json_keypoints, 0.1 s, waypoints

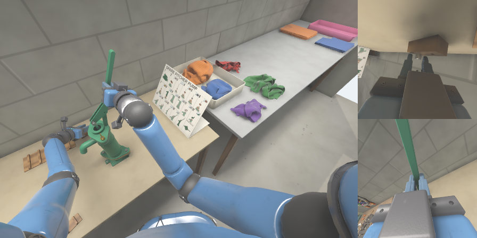R 560 200 448, 80 58 -15, 46 -76 -47, 13. L 703 505 48, 79 -21 -58, 26 97 0, 27. Base. Camera 107 -8 786, 63 -7 -78, -11 -99 0
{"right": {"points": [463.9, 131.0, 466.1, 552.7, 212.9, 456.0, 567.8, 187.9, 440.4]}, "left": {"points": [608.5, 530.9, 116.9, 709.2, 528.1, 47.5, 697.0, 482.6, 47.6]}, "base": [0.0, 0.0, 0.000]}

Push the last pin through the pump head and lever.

{"right": {"points": [463.8, 130.8, 467.5, 555.5, 207.8, 454.9, 564.7, 192.7, 445.4]}, "left": {"points": [607.5, 530.9, 117.3, 708.8, 528.6, 48.8, 696.8, 483.0, 48.7]}}
